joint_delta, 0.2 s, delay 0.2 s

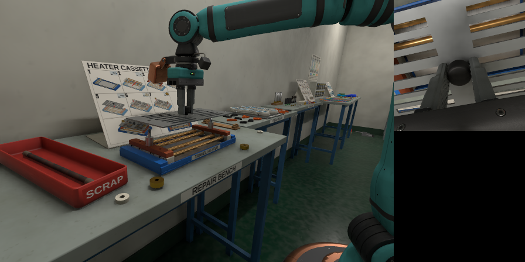R joints -52 -1 99 0 82 25, 427 463 127, -1 0 -100, -45 89 0, 27. Camera -136 673 217, 89 -39 -25, -40 -92 3

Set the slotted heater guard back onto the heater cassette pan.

R500502521500476500491
